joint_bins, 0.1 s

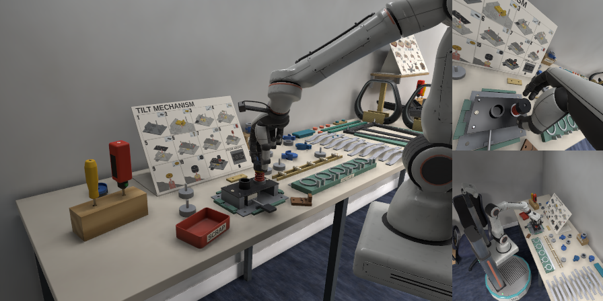R joints -10 -6 130 -61 55 77, 519 -30 119, 0 0 -100, 62 -79 0, 57, tips 20 26 177, 34 104 178, 9 104 178, -14 58 93, -30 56 85. Torso joints 428. Base. Camera 134 880 476, 47 -83 -31, -87 -49 1

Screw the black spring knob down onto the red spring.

128 129 128 128 127 129 104 128 130 128 128 128 128 128 128 128 128 128 128 128 128 128 128 128 128 128
